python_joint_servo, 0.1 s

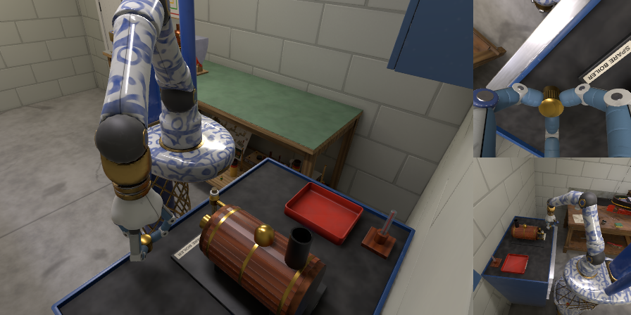R joints 55 30 9 94 -5 57 -60, 380 -363 61, 0 1 -100, 96 27 0, 22, tips 0 -20 131, 16 9 132, -16 9 132. Torso joints 586. Base. Camera 745 -538 540, -52 64 -57, 76 65 5
arm.servo_j([0.963, 0.518, 0.153, 1.645, -0.088, 0.995, -1.052])
arm.gripper.move(0.022)
arm.move_thumb(0.000, -0.020, 0.131)
arm.move_index(0.016, 0.009, 0.132)
arm.move_middle(-0.016, 0.009, 0.132)
torso.move(0.586)
base.move(0.000, 0.000, 0.000)

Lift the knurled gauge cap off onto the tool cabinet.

arm.servo_j([0.959, 0.565, 0.127, 1.667, -0.081, 0.914, -0.986])
arm.gripper.move(0.007)
arm.move_thumb(0.000, -0.013, 0.128)
arm.move_index(0.004, 0.003, 0.124)
arm.move_middle(-0.005, 0.004, 0.125)
